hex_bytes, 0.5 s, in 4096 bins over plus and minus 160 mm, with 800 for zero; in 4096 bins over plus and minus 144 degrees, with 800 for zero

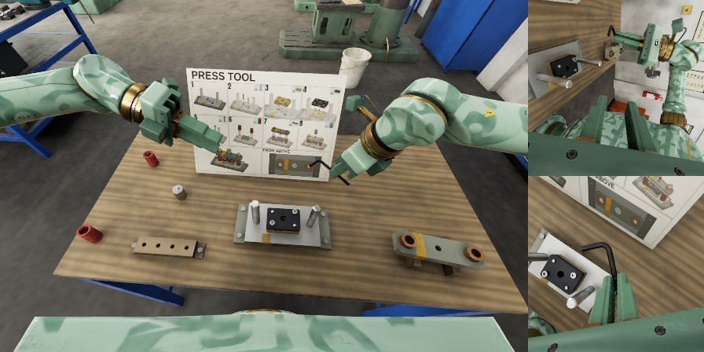R 167 386 295, -26 94 23, 75 4 66, 6. L -94 283 284, 88 38 -27, 33 -92 -23, 25. Base. Head 0 54. Camera 552, 0 81 59, 100 0 0

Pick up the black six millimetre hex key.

AF53705D185F85B6E4FFB8309049E17AD7DC7BFC5E800800800800800
